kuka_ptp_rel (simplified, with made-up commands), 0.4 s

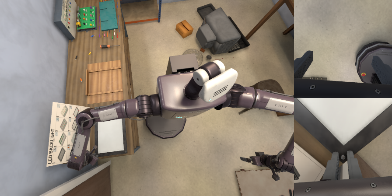R joints -3 85 -26 66 -61 7 107, 307 -656 811, 0 0 -100, 61 79 0, 15. L joints -49 121 13 96 -49 16 119, 439 455 897, 0 0 -100, 0 -100 0, 110. Torso joints 762. Base. Camera 228 -206 1903, -29 0 -96, 12 99 -3

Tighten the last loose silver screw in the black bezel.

R: PTP_REL {A1 4.34, A2 0.19, A3 -4.64, A4 -0.21, A5 -0.07, A6 0.31, A7 -46.83}
